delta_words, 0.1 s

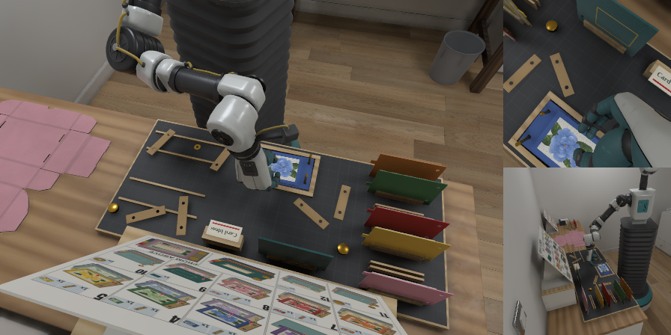R 35 636 399, 36 72 59, -1 64 -77, 19, tips 15 29 124, 24 64 125, 7 64 125, -10 40 66, -21 39 59. Base. Camera 725, -2 85 53, 100 3 0

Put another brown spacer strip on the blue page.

R right 21 up 1 near 10 tipnear 5 ccw 8 tipright 1 open 1t500500500i500500500m500500500l500500500 B500500500
